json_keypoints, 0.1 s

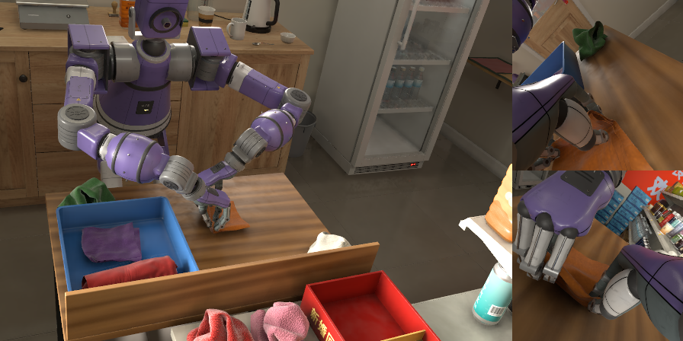R 566 76 31, 0 11 -99, 1 99 11, 0, tips 14 35 125, 19 50 125, 5 49 125, -13 47 121. L 466 87 25, 11 -7 -99, 1 100 -7, 12, tips 15 -33 124, 21 -61 126, 4 -61 126, -13 -61 122. Base. Camera 1634 -404 927, -75 41 -52, 39 91 16
{"right": {"points": [565.7, 63.1, 150.2, 565.4, 65.7, 29.8, 565.7, 85.6, 31.9], "thumb": [13.8, 34.8, 124.7], "index": [19.0, 49.8, 125.4], "middle": [4.7, 49.0, 125.0], "ring": [-12.5, 47.0, 121.3]}, "left": {"points": [452.7, 95.3, 143.5, 465.8, 102.8, 23.3, 465.5, 70.5, 25.7], "thumb": [15.0, -33.4, 124.3], "index": [21.4, -60.5, 126.1], "middle": [4.1, -61.0, 125.5], "ring": [-13.1, -61.0, 121.9]}, "base": [0.0, 0.0, 0.000]}

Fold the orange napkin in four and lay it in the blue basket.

{"right": {"points": [565.5, 63.3, 150.2, 565.2, 66.0, 29.8, 565.4, 85.9, 31.9], "thumb": [16.5, 54.5, 117.9], "index": [19.9, 37.9, 120.9], "middle": [4.7, 44.5, 123.0]}, "left": {"points": [454.4, 99.1, 146.5, 467.8, 113.6, 25.8, 467.3, 67.3, 29.2], "thumb": [14.9, -26.4, 124.3], "index": [21.4, -67.5, 125.0], "middle": [4.1, -67.8, 125.3], "ring": [-12.1, -67.2, 121.2]}, "base": [0.0, 0.1, 0.000]}
